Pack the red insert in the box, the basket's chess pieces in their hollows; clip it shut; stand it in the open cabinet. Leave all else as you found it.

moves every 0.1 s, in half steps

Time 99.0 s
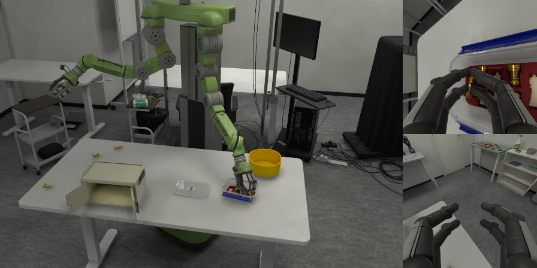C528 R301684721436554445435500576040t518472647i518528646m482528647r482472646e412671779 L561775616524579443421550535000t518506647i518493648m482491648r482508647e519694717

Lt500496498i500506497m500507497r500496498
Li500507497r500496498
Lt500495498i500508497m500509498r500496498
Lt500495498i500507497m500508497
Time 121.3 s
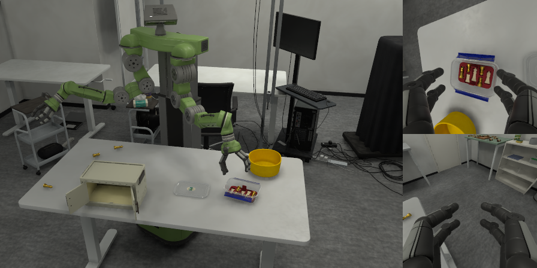C528 R265726726436554445435500576040t518472647i518528646m482528647r482472646e376714784 L544745620524591468411534530098t518557646i518443646m482443646r482557646e494711705

hold
hold
hold
hold
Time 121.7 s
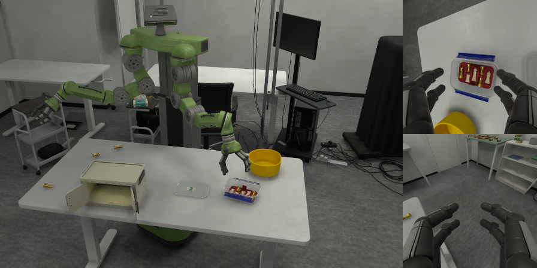C528 R265726726436554445435500576040t518472647i518528646m482528647r482472646e376714784 L545745620524592468411534530098t518557646i518443646m482443646r482557646e494710705

R501500502 L483488485497510492500t500495500i500505500m500505500r500494500
L463476464496524483500t500491500i500509500m500508500r500491500
L442464447496536474500t500488500i500513500m500512500r500487500
L430458435494542468500i500513500m500513500r500487500
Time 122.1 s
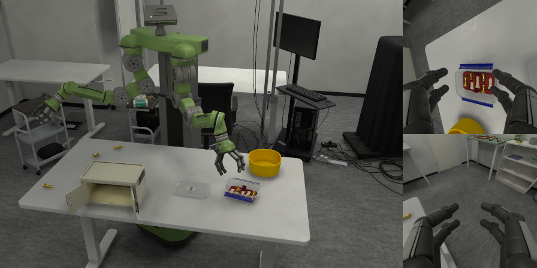C528 R265726726436554445435500576040t518472647i518528646m482528647r482472646e376714784 L536740612530587461423546544078t518547646i518453646m482452646r482547646e491711704

L420458435492546465500t500494500i500513500m500512500r500487500
L414462443493548467500t500496500i500512500m500512500r500487500
L405470459497544473500t500495500i500512500m500512500r500488500
L398476470502538480500t500494500i500512500m500512500r500488500
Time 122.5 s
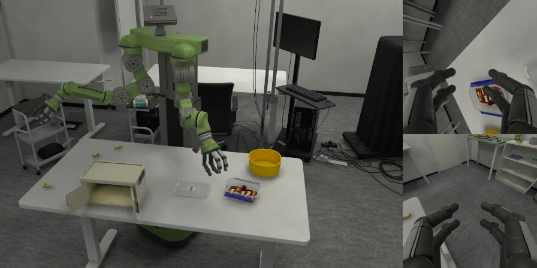C528 R265726726436554445435500576040t518472647i518528646m482528647r482472646e376714784 L518733600533579449451561562058t518541646i518467646m482466646r482533646e485713702

L390484484505534485500t500490500i500512500m500512500r500488500
L386494497509532487500t500488500i500512500m500512500r500489500
L386498504510530489500t500488500i500505500m500505500r500496500
L386498507510530489500t500488500i500505500m500505500r500496500
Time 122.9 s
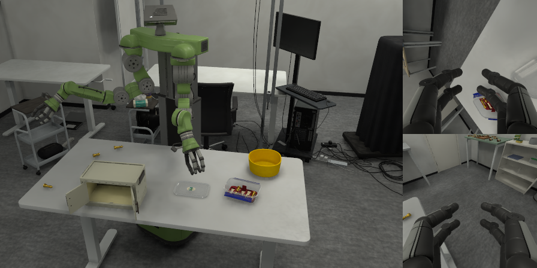C528 R265726726436554445435500576040t518472647i518528646m482528647r482472646e376714784 L495732599529579446473561574033t518527646i518478646m482477647r482522646e478713703

L387498508510530489500t500499500r500497500
L387500508511530491500t500496498i500511497m500511497r500489497
L388500507511530491500t500497500i500501500m500502500r500498500
L388498507510528489500t500496499i500503499m500503499r500497499
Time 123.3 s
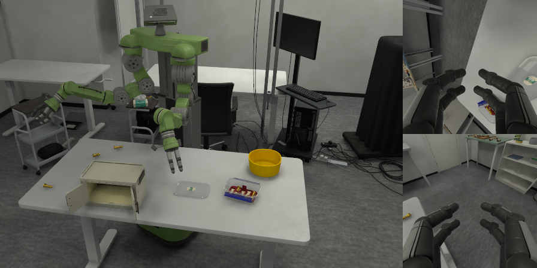C528 R265726726436554445435500576040t518472647i518528646m482528647r482472646e376714784 L471732600524581446494557582022t518522646i518484645m482483645r482516645e472712703

L387498513511530488500t500492499i500508498m500508498r500493498
L389498519512530490500t500498501i500497501m500498501r500503501
L391500529511532491500t500498500i500502500m500502500r500498500
L393498537511532491500t500502501i500493502m500494502r500506502
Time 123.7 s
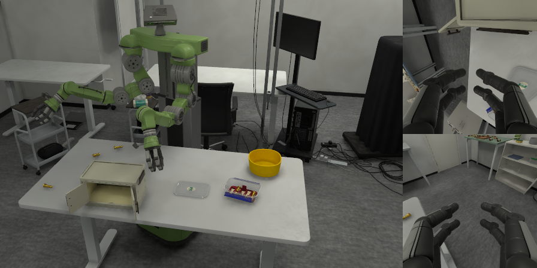C528 R265726726436554445435500576040t518472647i518528646m482528647r482472646e376714784 L448732604520583448517550585018t518519646i518485645m482485646r482515645e465710702

L400498547510534494500m500496501r500504501
L402498555511536495500t500501501e478498514
L409500565512536497500e480502517
L412498570514536496500
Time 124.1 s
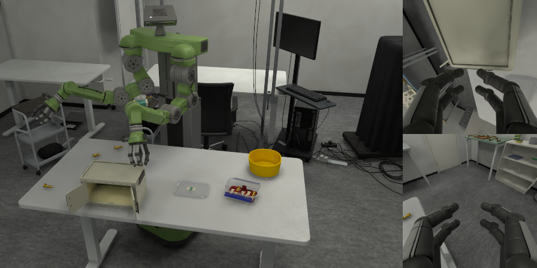C528 R265726726436554445435500576040t518472647i518528646m482528647r482472646e376714784 L428731616511586450540542582023t518520647i518481646m482481646r482519646e460709706

L414498574513536494500
L415500575513536494500
L417498574512536497500
L417500574512536497500
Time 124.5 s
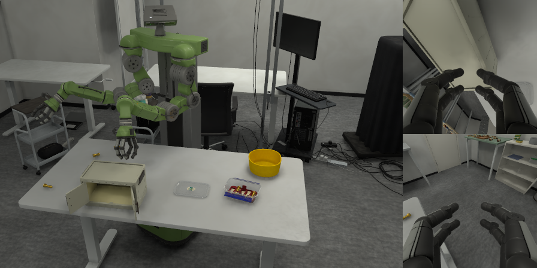C528 R265726726436554445435500576040t518472647i518528646m482528647r482472646e376714784 L409731631502590456561534572023t518520647i518481646m482481646r482519646e456708710

L414500574514536496500
L414500574514534496500
L419498578512534497500
L424498582511536495500
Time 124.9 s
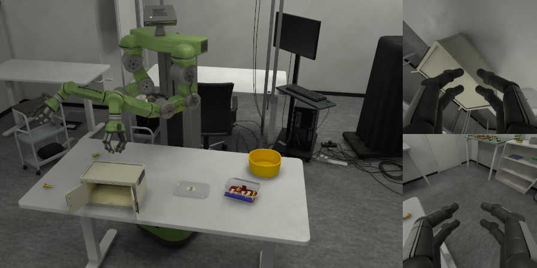C528 R265726726436554445435500576040t518472647i518528646m482528647r482472646e376714784 L392732647496593464578526557023t518520647i518481646m482481646r482519646e451704713

Re499498498 L430498587513540494500e473496513
Re500496500 L439498591513544494500e474504512
L448498593513550494500e484502515
L456498595515556493500e489494516
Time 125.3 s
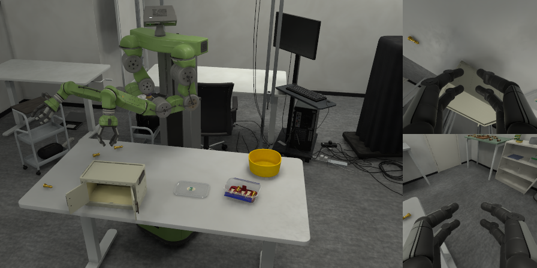C528 R265726726436554445435500576040t518472647i518528646m482528647r482472646e376714784 L379731666490596474594518530023t518520647i518481646m482481646r482519646e446704716

L465498598515558493500
L472502601515560493500
L472506601516560495500
L470512595515558493500
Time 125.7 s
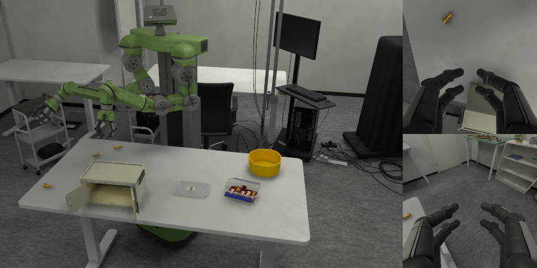C528 R265727726436554445435500576040t518472647i518528646m482528647r482472646e376713785 L373732684487598486599513496023t518520647i518481646m482481646r482519646e446703721

L469524589516558492500
L465534582515556490500
L456552576516552485500
L450566570517548482500
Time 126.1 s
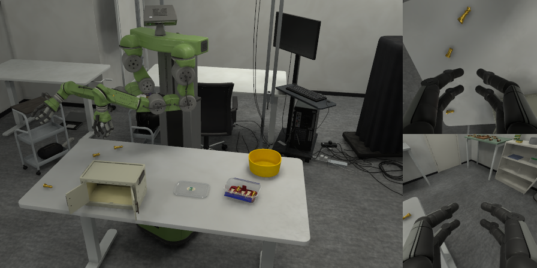C528 R265726726436554445435500576040t518472647i518528646m482528647r482472646e376713785 L363741704495600502589506455023t518520647i518481646m482481646r482519646e439702723

L446578560517544482500
L447586551515542483500
L445590544513540482500
L448590541514538484500
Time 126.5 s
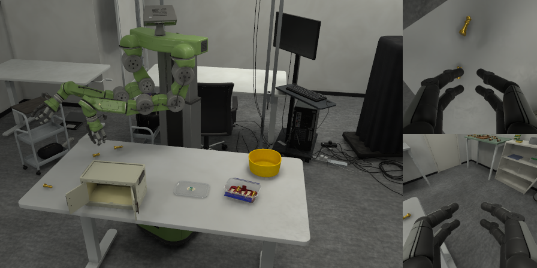C528 R265726726436554445435500576040t518472647i518528646m482528647r482472646e376713785 L352759714512599512572500431023t518520647i518481646m482481646r482519646e423702723

L454576536511534488500
L465558527509526492500
L481532515503514498500
hold
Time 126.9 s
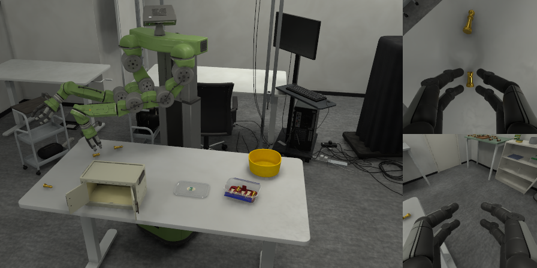C528 R265727726436554445435500576040t518472647i518528646m482528647r482472646e376713785 L346769719520597515561499420023t518520647i518481646m482481646r482519646e410699723

L503500498499500503500
L503498498
hold
hold
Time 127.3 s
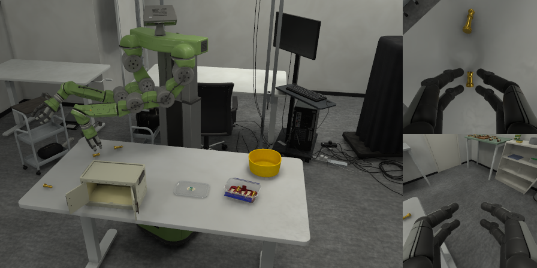C528 R265726726436554445435500576040t518472647i518528646m482528647r482472646e376713785 L346769719520597515561500421023t518520647i518481646m482481646r482519646e410700723

hold
hold
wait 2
L504498500
L504498500
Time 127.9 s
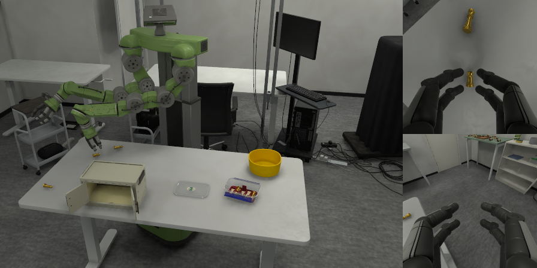C528 R265726726436554445435500576040t518472647i518528646m482528647r482472646e376713785 L346769719519597515561500421023t518520647i518481646m482481646r482519646e410700723

L504498500
hold
hold
L510526505
L517550508500498500500
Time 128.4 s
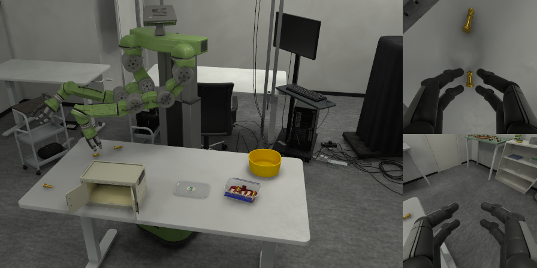C528 R265726726436554445435500576040t518472647i518528646m482528647r482472646e376713785 L347771719519597515561500421023t518520647i518481646m482481646r482519646e410701723

L518556510
L510538505
L508522505
hold
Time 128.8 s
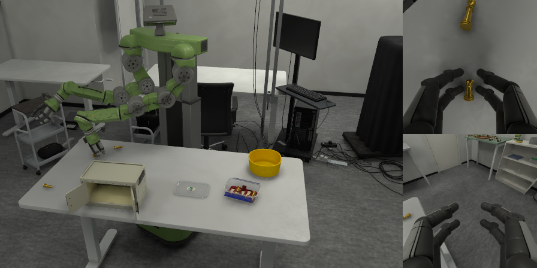C528 R265726726436554445435500576040t518472647i518528646m482528647r482472646e376713785 L349780721520597515561500421023t518520647i518481646m482481646r482519646e412705723

hold
Lt500497500i500502500m500502500r500498500
Lt500495500i500505500m500504500r500496500
Lt500495500
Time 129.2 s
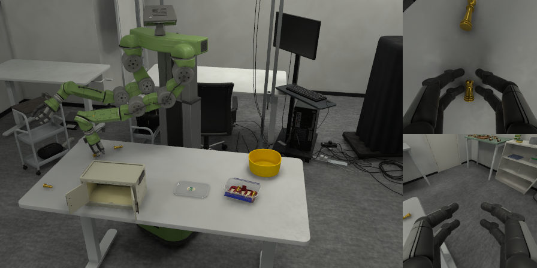C528 R265726726436554445435500576040t518472647i518528646m482528647r482472646e376713785 L349780721519597515561500421017t518516647i518483647m482483646r482517646e412705724

Lt500495500i500505500m500504500r500496500
Lt500495500i500505500m500504500r500496500
Lt500495500i500505500m500504500r500496500
Lt500495500i500505500m500499500r500499500
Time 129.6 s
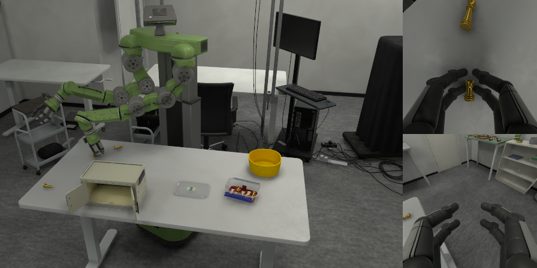C528 R265726726436554445435500576040t518472647i518528646m482528647r482472646e376713785 L349780721519597515561500421005t518510647i518489647m482486647r482514647e412705724

Lt500495500i500505500m500499500r500501500
Lt500495500i500505500
Lt500496500i500505500r500501500
Lt500497498i500505498m500506498r500494498
Lt500493495i500511494m500512495r500487495
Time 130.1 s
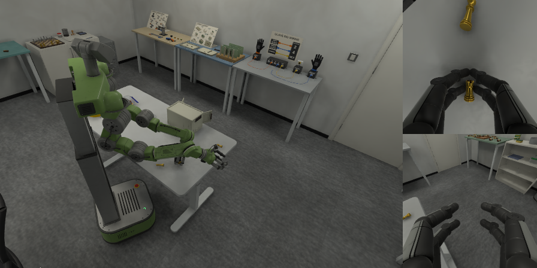C540 R547740485582554518522500402040t518472647i518528646m482528647r482472646e422726485 L476793529476597496483500598000t518506647i518493647m482486646r482514646e418719556

Lt500498498i500504497m500505498r500494498
Lm500504499
Lr500496499
L497496501
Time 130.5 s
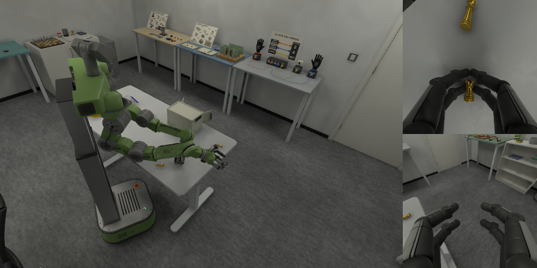C540 R547740485582554518522500402040t518472647i518528646m482528647r482472646e422726485 L476793529476597496483500598000t518506646i518493646m482486646r482513646e418719556

L497484501
L497466501499500497500
L496436502498498495500
L492412507497498489500e470498513
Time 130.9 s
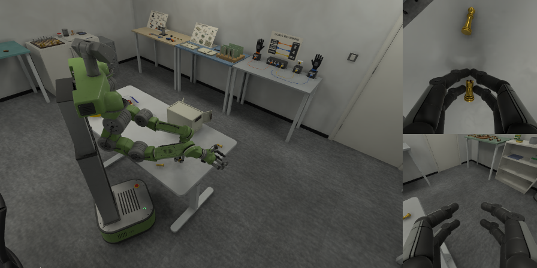C540 R547740485582554519522500402040t518472647i518528646m482528647r482472646e422726485 L475784529479598495482501598000t518506646i518493646m482486646r482513646e416718556

Re504506500 L491394508495496485500e479502509
L488388509494496483500
L490384510493496480500
L489382512493496480500
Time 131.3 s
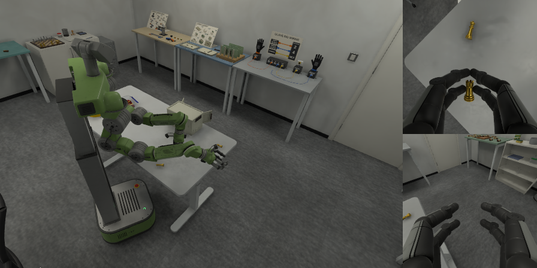C540 R547740485582554519522500402040t518472647i518528646m482528647r482472646e422727485 L474762531493599490480508598000t518506646i518493646m482486646r482513646e408718560

L491384520493496480500
L494388531493492480500
L498402552495480481500
L503420571498464483500
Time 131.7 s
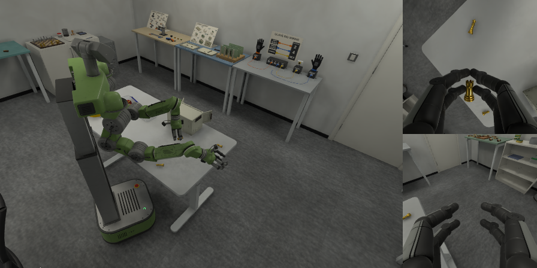C540 R547740485582554519522500402040t518472647i518528646m482528647r482472646e422727485 L474741538509599486472516595000t518506646i518493646m482486646r482513646e401711564

Re502502501 L509444590502450485500e472478533
L513464602503438486500e477490533
L514484609502436488500e483506530
Re500498500 L516494613502436488500e490518529
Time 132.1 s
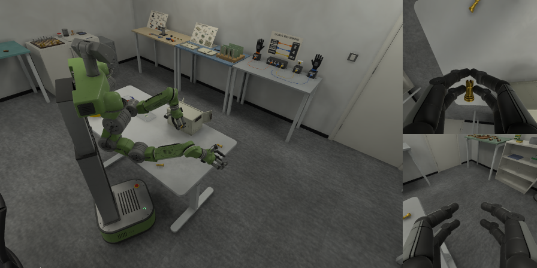C540 R547740485582554519522500402040t518472647i518528646m482528647r482472646e422728485 L477735559523597494437519575000t518506646i518493646m482486646r482514646e396710571

Re500492500 L518498614502438488500e498518529
Re500492500 L516498613504440489500e501516526
L511500614504438489500
L506498614502438488500
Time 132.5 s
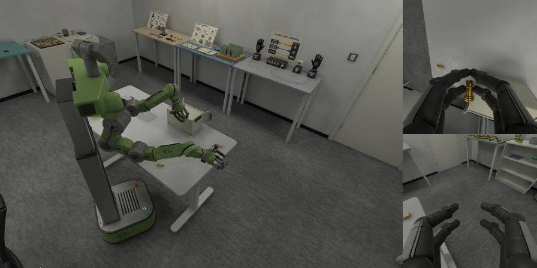C540 R547740485582554519522500402040t518472647i518528646m482528647r482472646e422727485 L481735583530595507413524542000t518506646i518493646m482486646r482514646e395713577

L496500613502440488500
L484500613504444489500
L469500611504454489500
L459498608503466490500
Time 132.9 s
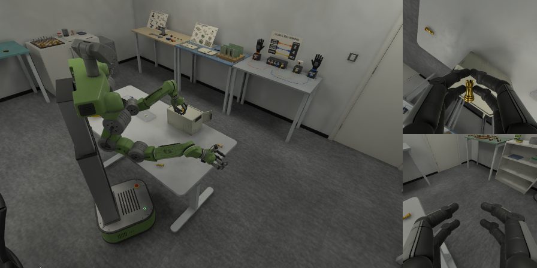C540 R547740485582554519522500402040t518472647i518528646m482528647r482472646e422727485 L477735606532592520405531509000t518506646i518493646m482486646r482514646e392715582

L446498603503472490500
L439498599502474492500
L434500596502474492500
L434500596502474492500
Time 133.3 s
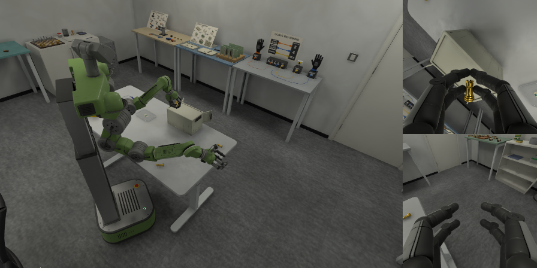C540 R547740485582554519522500402040t518472647i518528646m482528647r482472646e422727485 L465735627534590527407537492000t518506646i518493646m482486646r482514646e384719587

L432500595502474492500
L432500595504474493500
L432500595504474493500
L432500595502474492500
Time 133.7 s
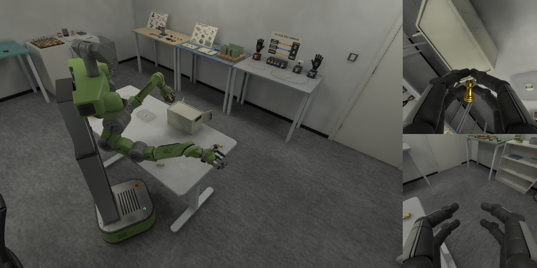C540 R547740485582554519522500402040t518472647i518528646m482528647r482472646e422727485 L452735646533588534413542476000t518506646i518493646m482486646r482514646e377721590

L432500595502474492500
L436500588501474494500
L458500557502484497500
hold
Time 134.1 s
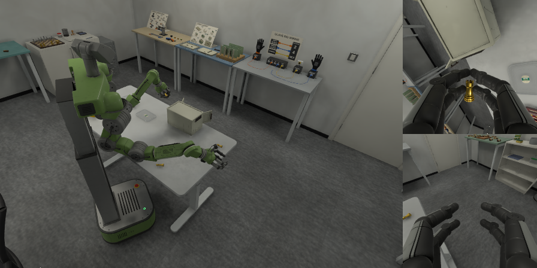C540 R547740485582554518522500402040t518472647i518528646m482528647r482472646e422727485 L442735661532586539418546465000t518506646i518493646m482486646r482514646e374722593

L497498501
hold
hold
hold
L499500497
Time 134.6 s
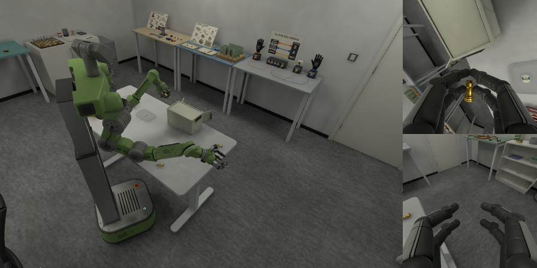C540 R547740485582554518522500402040t518472647i518528646m482528647r482472646e422727485 L442735661532586539418546465000t518506646i518493646m482486646r482514646e374723593

hold
Lt500498499i500503499
hold
hold
Re500498500 L474500538500488496500e501512514
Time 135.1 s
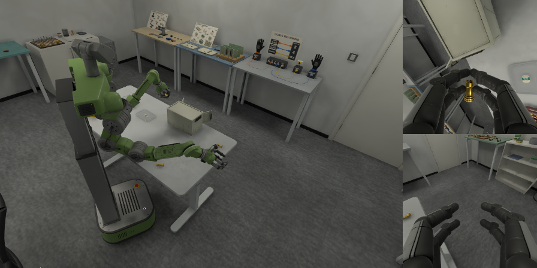C540 R547740485582554518522500402040t518472647i518528646m482528647r482472646e422727485 L442735661532586540418546465000t518506646i518493646m482486646r482514646e374723593

L448500576501478494500
L431498597502474492500
L431498597502474492500
L432498595503474490500
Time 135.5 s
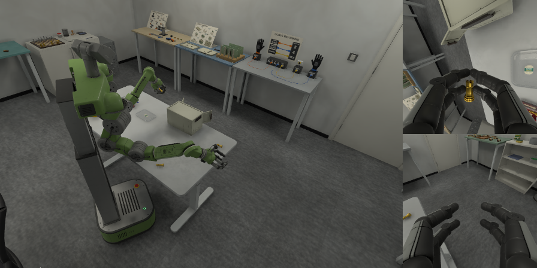C540 R547740485582554519522500402040t518472647i518528646m482528647r482472646e422727485 L429736680529584545429550451000t518506646i518493646m482486646r482514646e372724599

L432498595503474490500
L431498594502474492500
L429500593502472492500
L423498587505472491500
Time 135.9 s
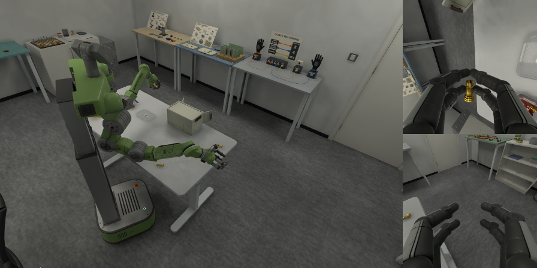C540 R547740485582554519522500402040t518472647i518528646m482528647r482472646e422727485 L415736700525583551442555439000t518506646i518493646m482486646r482514646e371723607

L415498581503470490500
L405498566500464484500
L396496554497458477500
L388498535495456472500
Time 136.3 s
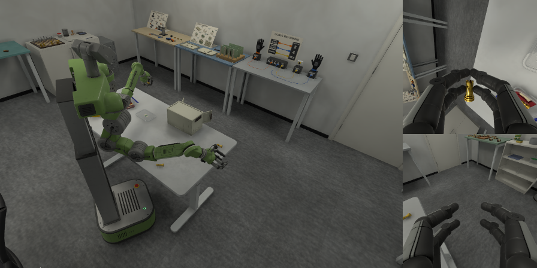C540 R547740485582554519522500402040t518472647i518528646m482528647r482472646e422727485 L398736712521581555462559428000t518506646i518493646m482486646r482514646e366722612

L384498522493454468500
L383500512493454468500
L382498505493454468500
L383498500492456470500
